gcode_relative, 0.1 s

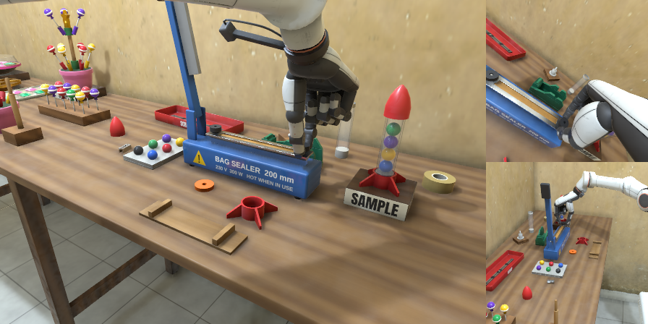R 641 -407 104, 0 0 -100, 100 -5 0, 9, tips 21 44 177, 22 85 178, 10 62 91, -14 58 81, -31 59 73. Base. Camera 59 -600 344, 79 45 -42, 49 -87 0

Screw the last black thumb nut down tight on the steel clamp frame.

G91 G1 X0.0 Y0.0 Z0.0 A0.0 B0.0 C0.0 S0.0
M100 (thumb) -0.1 -4.0 0.6
M100 (index) 0.0 3.5 1.3
M100 (middle) 0.1 1.3 0.1
